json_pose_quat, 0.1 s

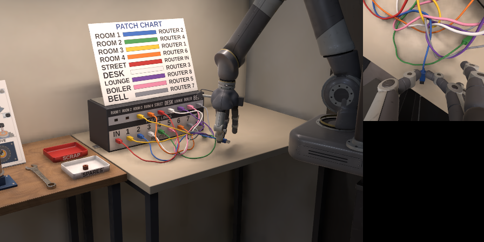R 466 52 65, 7 4 -100, 34 -94 -1, 8, tips 0 -18 175, 30 97 175, 0 14 178, -30 97 175. Base. Camera -402 1374 604, 59 -75 -29, -78 -62 0
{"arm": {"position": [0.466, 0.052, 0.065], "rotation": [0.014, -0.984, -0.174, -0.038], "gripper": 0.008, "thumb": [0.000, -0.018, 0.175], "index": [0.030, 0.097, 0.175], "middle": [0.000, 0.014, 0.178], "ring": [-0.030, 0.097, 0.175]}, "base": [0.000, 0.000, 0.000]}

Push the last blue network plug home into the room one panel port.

{"arm": {"position": [0.444, 0.067, 0.078], "rotation": [0.017, -0.969, -0.245, -0.031], "gripper": 0.000, "thumb": [0.000, 0.007, 0.163], "index": [0.030, 0.095, 0.176], "middle": [0.000, -0.023, 0.156], "ring": [-0.030, 0.095, 0.176]}, "base": [0.000, 0.000, -0.001]}
